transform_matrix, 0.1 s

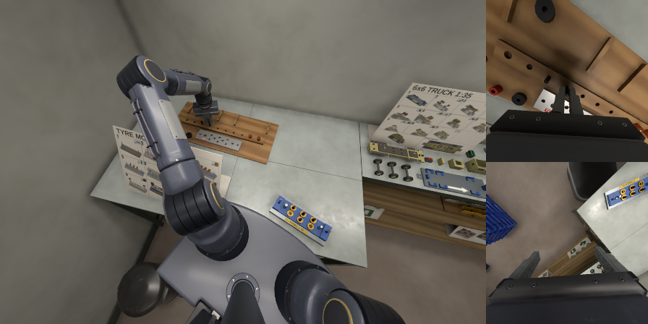R 332 -429 1158, 1 0 -100, 29 96 0, 110. L 450 538 831, 0 0 -100, 67 -74 0, 8. Base. Head 35 61. Camera 26 38 1576, 39 27 -88, 57 -82 0
right matrix: -0.956 0.294 0.006 0.332 0.294 0.956 -0.002 -0.429 -0.006 -0.001 -1.000 1.158; gripper: 0.110
left matrix: 0.740 0.673 -0.004 0.450 0.673 -0.740 0.000 0.538 -0.003 -0.003 -1.000 0.831; gripper: 0.008
base: 0.000 0.000 0.000
head: 0.603 1.073

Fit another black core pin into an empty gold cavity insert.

right matrix: -0.956 0.294 0.006 0.331 0.294 0.956 -0.002 -0.429 -0.006 0.000 -1.000 1.158
left matrix: 0.740 0.673 -0.001 0.449 0.673 -0.740 -0.001 0.532 -0.001 0.000 -1.000 0.868; gripper: 0.000
head: 0.601 1.071
